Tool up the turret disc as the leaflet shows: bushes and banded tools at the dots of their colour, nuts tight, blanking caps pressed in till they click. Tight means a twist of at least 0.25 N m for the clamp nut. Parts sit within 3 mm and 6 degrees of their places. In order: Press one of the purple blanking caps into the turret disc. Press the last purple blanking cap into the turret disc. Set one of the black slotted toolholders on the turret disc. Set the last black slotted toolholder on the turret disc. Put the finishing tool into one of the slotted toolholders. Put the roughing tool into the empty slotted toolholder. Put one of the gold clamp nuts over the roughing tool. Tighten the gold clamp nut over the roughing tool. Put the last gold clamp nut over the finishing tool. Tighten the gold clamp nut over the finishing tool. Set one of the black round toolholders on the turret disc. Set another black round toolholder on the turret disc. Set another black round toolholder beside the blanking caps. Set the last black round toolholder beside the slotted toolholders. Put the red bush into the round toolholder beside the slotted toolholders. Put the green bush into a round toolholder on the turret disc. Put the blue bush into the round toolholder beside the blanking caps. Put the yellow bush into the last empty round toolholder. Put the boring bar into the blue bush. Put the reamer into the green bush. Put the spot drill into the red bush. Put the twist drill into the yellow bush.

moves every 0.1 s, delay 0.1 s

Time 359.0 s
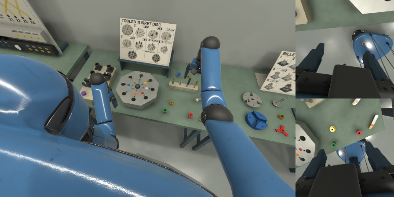C558 R567652373500600500588500452094e559609295 L436689356500600500588500452094e454653282 E528558

hold
R504503493
R511508484501500500500
R519514473503500499500
R526518464505500498500
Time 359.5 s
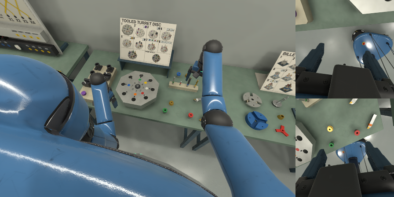C558 R570654369500600501588500452094e561614292 L437689356500600500588500452094e455653282 E528558

R529521458505500499500
R530522456504500499500
R529522457503500498500
R528522459503500498500
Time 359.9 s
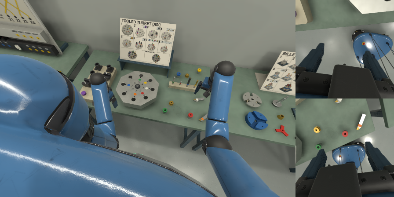C558 R583663350502600509588502452094e564633275 L436689356500600500588500452094e454653282 E528558

R523518466
R517513475499500500500
R510507486
R504503494
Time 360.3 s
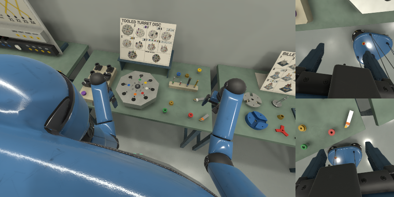C558 R592671337503599511588502452094e566642261 L436689356500600500588500452094e454653282 E528558

hold
hold
hold
R500497500 L500497499
R500491500e500490501 L500490499e500491500
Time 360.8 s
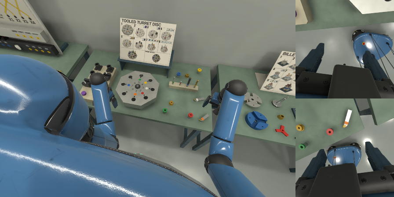C558 R593671336504599510588502452094e567643260 L437689356500600500588500452094e454653282 E528558

R500485500e500484500 L500485500e500484500
R500486500e500484500 L500486500e500484500
R499493499e500492500 L500493499e500492500
L500498500
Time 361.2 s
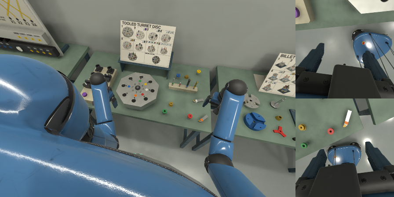C558 R593671336503599510588502452094e567642260 L436689356500600500588500452094e454653282 E528558

hold
hold
hold
R500499500
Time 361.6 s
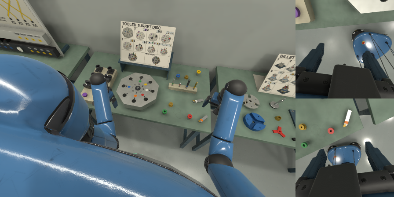C558 R592671336504599510588502452094e567643260 L437689356500600500588500452094e454653282 E528558

B502503500
B507509501
B514517502
B521524502
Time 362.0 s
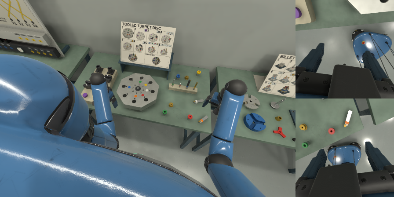C558 R592671337503599511588502452094e566643262 L436688357500600500588500452094e454654284 E528558

R498501506499500500500 B526530503
B529534503
L499501502 B531537504
R500500499 B532538504
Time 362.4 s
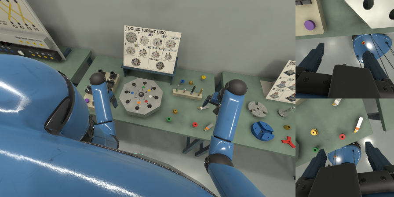C558 R592671336503599510588502452094e567642260 L436689356500600500588500452094e454653282 E528558

B531537503
B529534503
B525530503
B521525503
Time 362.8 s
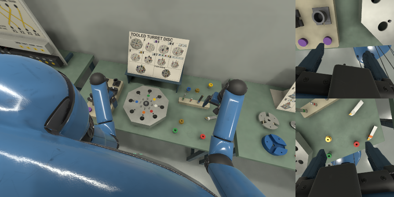C558 R593671336503599510588502452094e567642260 L437689356500600500588500452094e455653282 E528558

B515519502
B509511501
hold
hold
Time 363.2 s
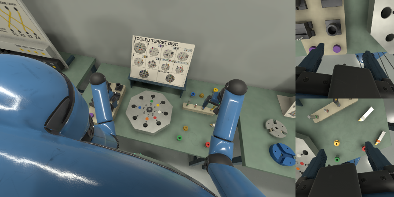C558 R593671335503599509588501452094e567642258 L437689355500600500588500452094e455653280 E528558

hold
hold
hold
hold
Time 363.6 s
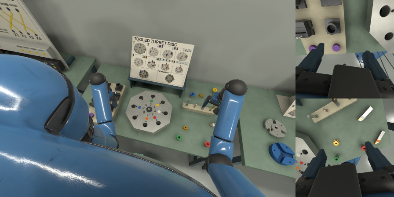C558 R592671337503599510588502452094e566642261 L436688357500600500588500452094e454654283 E528558

L488501499501500500495
L475500493503500501485
L464499489
L455500486500500501475
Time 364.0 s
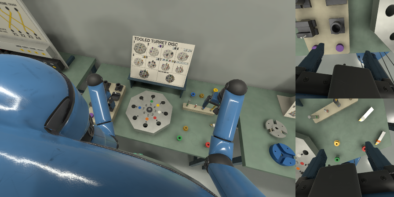C558 R592671336503599510588502452094e567642259 L431689355500600502588501452093e454654280 E528558

L450502486498500500500
L449505487497500499491
L451513488
L456522489500499500496
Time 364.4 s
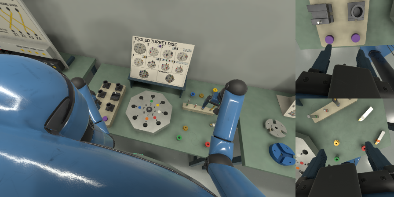C558 R592671336503599510588502452094e567642260 L410690350500600500588500452059e449653283 E528558

L466531491500499501500
L477536493
L488532496
L496524499
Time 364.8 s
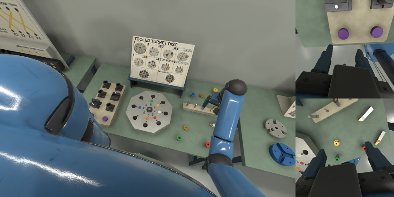C558 R592671336503599510588502452094e567642260 L395703345501600500588499453055e445652284 E528558

L500513500
hold
L500500500
hold
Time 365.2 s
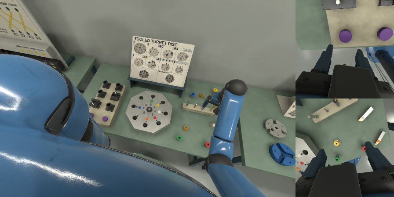C558 R592671336503599510588502452094e567642260 L394710345500600500588500453055e445652284 E528558

L500501501
L503507506
L505515512
L505522512
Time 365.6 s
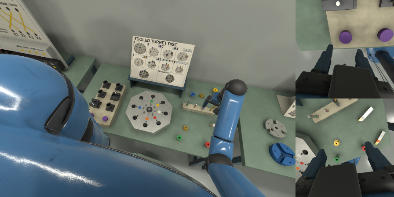C558 R592671336503599510588502452094e567642260 L394711346500600500588500453055e445652285 E528558

L504526509
L502522505
L500516501
L500508499
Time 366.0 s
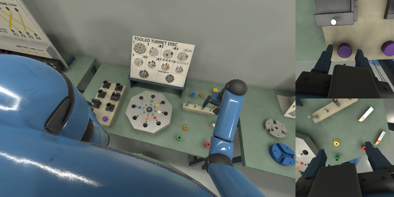C558 R592671336503599510588502452094e567642260 L396722350500600500588500453055e443651287 E528558

hold
hold
L500500500500500500469
hold
hold
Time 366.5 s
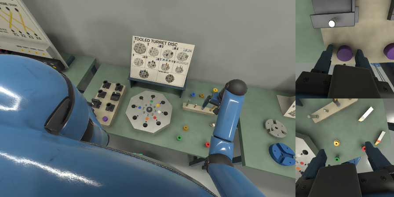C558 R592671336503599510588502452094e567642260 L396724350500600500588500453055e443651288 E528558

hold
hold
hold
hold
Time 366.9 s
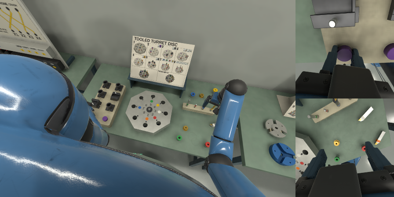C558 R592671336503599510588502452094e567642260 L396724350500600500588500453034e443651288 E528558

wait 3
L500485500
L501470500
L507458502500499500500
L515451505500498500500
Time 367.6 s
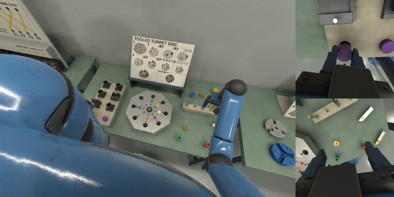C558 R592671336503599510588502452094e567642260 L396717350500600500588500453034e444652287 E528558

L529455511500496500500
L543465516499494499500
L552478520499493499500
L556489522500492499500
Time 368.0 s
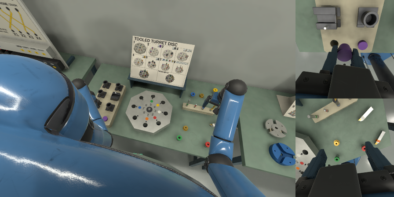C558 R592671336503599510588502452094e567642260 L411697356499600500592501460034e448652286 E528558

L558495522500491499500
L558496523500491499500
L558496523500492499500
L559496522500492499500
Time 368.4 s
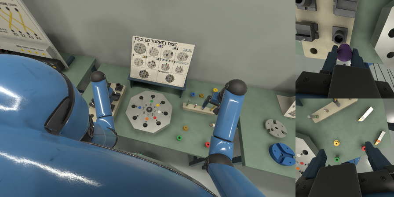C558 R592671336503599510588502452094e567642260 L436695366499600500596500472034e452652289 E528558

L559496522500491499500
L559496523501491499500
L559498523501491500500
L558501522500491500500
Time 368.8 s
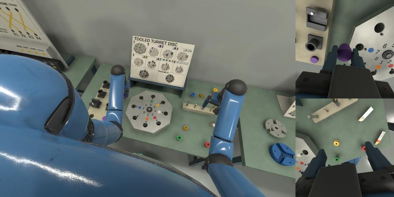C558 R592671336503599510588502452094e567642260 L462693376500600500599500485034e458650296 E528558

L555509521500491499500
L548518519500490499500
L532524512500492499500
L515524505501494499500
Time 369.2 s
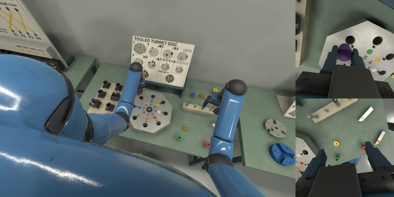C558 R592671336503599510588502452094e566642260 L484699384499600499600501499034e465646306 E528558

L505515501
hold
hold
hold
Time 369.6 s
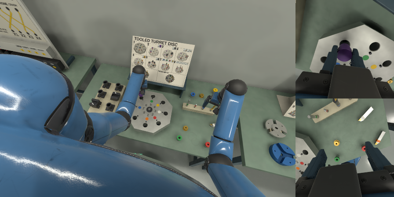C558 R592671336503599510588502452094e567642260 L486704385500600500600500503034e467645307 E528558

hold
hold
L501509498
L501518497
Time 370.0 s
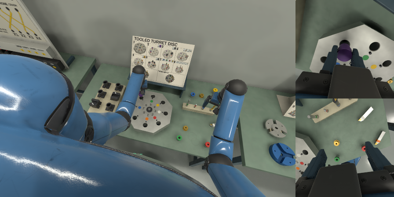C558 R592671336503599510588502452094e567642260 L486704385500600500600500503034e467645307 E528558

L501517497
L500513499500500500500
L500512500
L500511500
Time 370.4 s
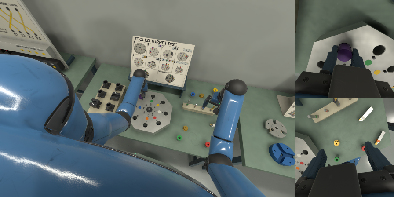C558 R592671336503599510588502452094e567642260 L487711384500600500600500503034e467646307 E528558

L500511500
L500511500
L500507500
L500507500
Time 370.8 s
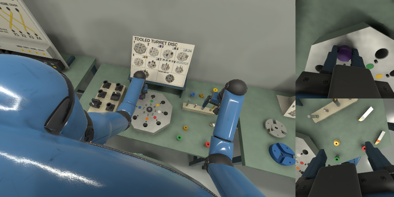C558 R592671337503599510588502452094e567642261 L487715385500600500600500503034e467645309 E528558

hold
hold
L500505500500500500515
L500503500
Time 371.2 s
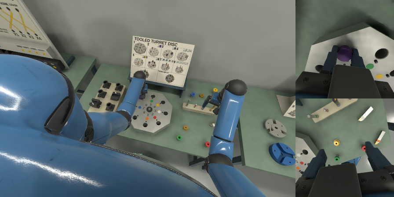C558 R592671336503599510588502452094e567642261 L487715385500600500600500503034e467645308 E528558

L500502500
hold
L500501500
hold
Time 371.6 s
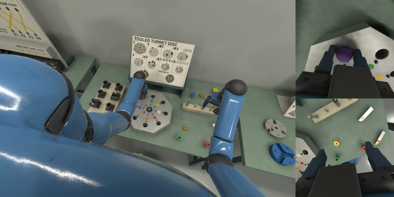C558 R592671336503599510588502452094e567642260 L487716384500600500600500503049e467645307 E528558

L500498500
L500495499
L500485499
L496475497
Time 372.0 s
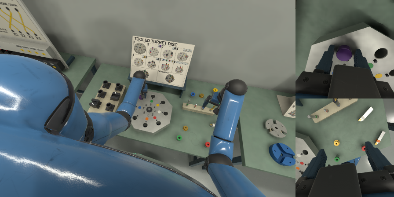C558 R592671336503599510588502452094e567642260 L487714384500600500600500503049e467645307 E528558

L481474488
L464480477
L454488470
L450495468500500500503
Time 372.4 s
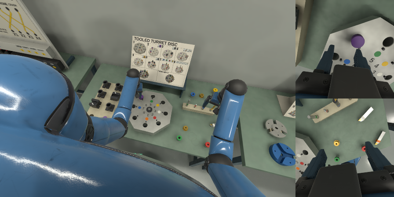C558 R592671336503599510588502452094e566642260 L476704377500600500600500503049e463649300 E528558

L449499467
L450500467
L450500468499500501500
L450501468
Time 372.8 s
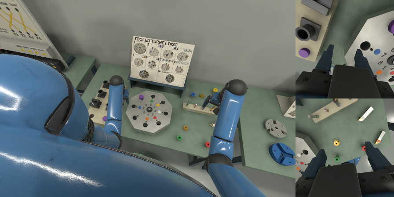C558 R592671336503599510588502452094e567642260 L454703363501600500600499503052e457653285 E528558

L450502467
L450505467
L454514470
L461523474500500501503
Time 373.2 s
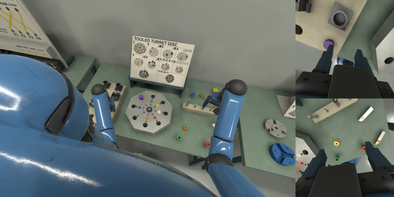C558 R592671336503599510588502452094e567642260 L432705349501600500600499503052e456654274 E528558

L474526483
L488524492
L496515498
hold
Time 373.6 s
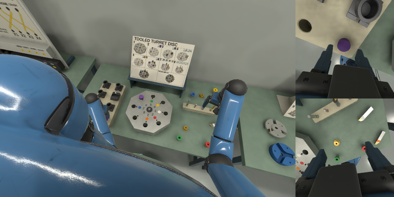C558 R592671336503599510588502452094e567642260 L423714343500600500600500503055e457654271 E528558

hold
hold
hold
hold
hold
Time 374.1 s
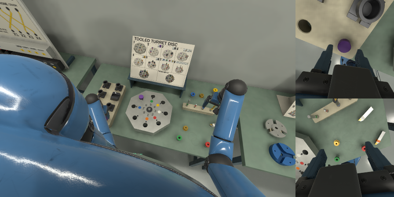C558 R592671336503599510588502452094e567642260 L423715343500600500600500503055e457654271 E528558

L500510500
L499519501
L499519501
L499515501
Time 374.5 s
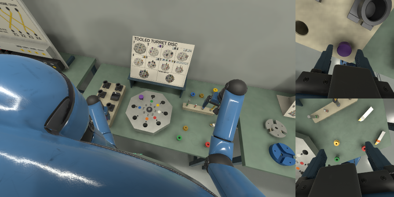C558 R592671336503599510588502452094e567642260 L422721343500600500600500503055e456654271 E528558

L500508500
hold
hold
L500500500500500500468
L500500500
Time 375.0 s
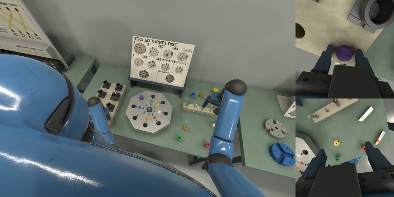C558 R592671336503599510588502452094e567642260 L422724343500600500600500503055e456654271 E528558

hold
hold
hold
hold
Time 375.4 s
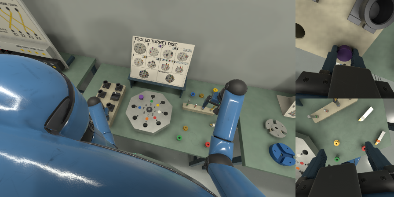C558 R592671336503599510588502452094e567642260 L422724343500600500600500503034e456654271 E528558

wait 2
L500486500
L501471500
L506458500500501499500
L514451499499503499500
